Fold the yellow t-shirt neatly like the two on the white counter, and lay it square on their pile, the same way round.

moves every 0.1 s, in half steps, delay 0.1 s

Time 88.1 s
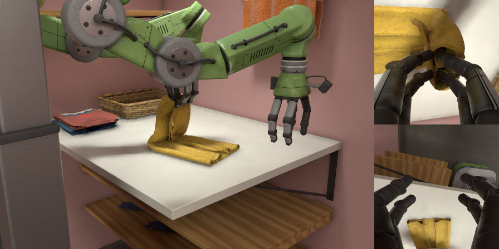C516 R561567469500600500438500422072t518456647i518544647m482544647r482456647e491520439 L494561533480597515424475560000t518505647i518489646m482490646r482506647e433515509

L524514476502502503500
L524512479502502503500
L521512481
L518512484501500502500
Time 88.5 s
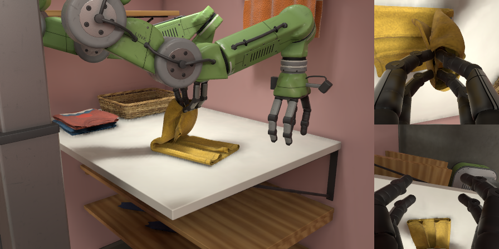C516 R561567469500600500438500422072t518456647i518544647m482544647r482456647e491520439 L500564528477596518425471560000t518504647i518489646m482490646r482506647e439515508

L514512486501500502500
L511512489501500502500
L507510492
L502504496
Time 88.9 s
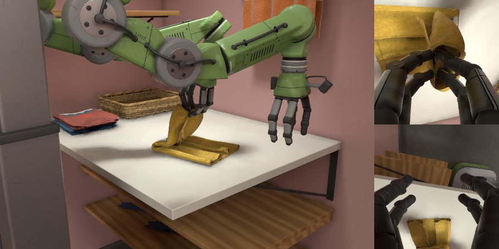C516 R561567469500600500438500422072t518456647i518544647m482544647r482456647e491520439 L503567526476595519426469560000t518504647i518489646m482490646r482506647e442516508

L499498498502500499500
hold
hold
hold
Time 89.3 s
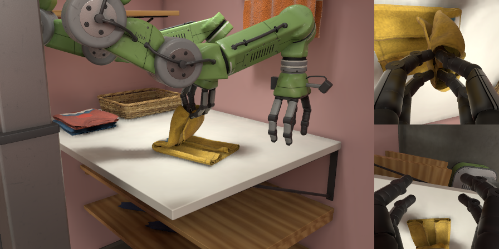C516 R561567469500600500438500422072t518456647i518544647m482544647r482456647e491520439 L504567525476595520426469559000t518504647i518489646m482490646r482506647e442517508

hold
hold
R498498497500508500500 L499500498
R498498494500516500500 L500502497501500502500
R498498491500522500500 L502502496502500503500
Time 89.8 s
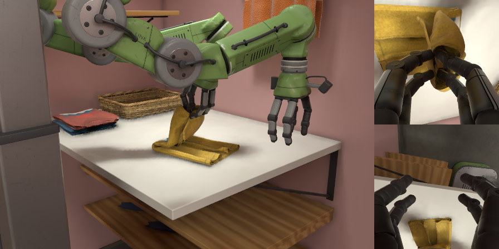C516 R561567468500600500433500425072t518456647i518544647m482544647r482456647e491520439 L504567525475595520426468559000t518504647i518489646m482490646r482506647e443517507

R500500490500524500500 L503504495504500505500e513488497
R500500490500526500500 L503504495504500505500e515486496
R500498490500528500500 L505504493504500505500e516488495
R499498488500530500500 L505506493507500505500e519490495
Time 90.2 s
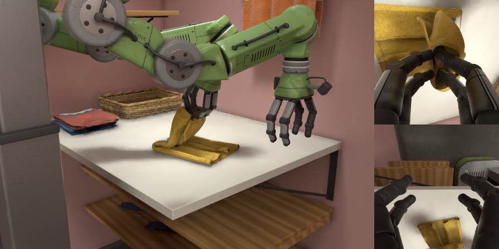C516 R561567466500600500421500439072t518456647i518544647m482544647r482456647e491521438 L505568524472593522427464558000t518504647i518489646m482490646r482506647e446514507

R499498488500532500500 L505506493507500505500e521490494
R499500488500532500500 L505510493505500506500e523490494
R500498487500534500500 L507512492506500508500e525490493
R500498487500534500500 L508512491506500508500e528490493
